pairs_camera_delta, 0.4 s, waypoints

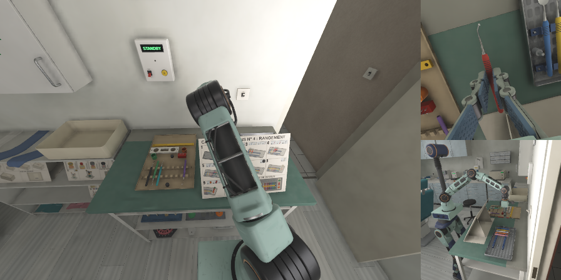R 19 -9 864, 0 73 68, 100 -3 3, 10. Base. Camera 683, 0 -73 -69

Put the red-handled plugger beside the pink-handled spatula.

position x=+145 y=-10 z=+16 rotation rx=+0.2 ry=+0.2 rz=-0.2 grip=-3 | base forward=+0 left=+0 turn_left=+0.0
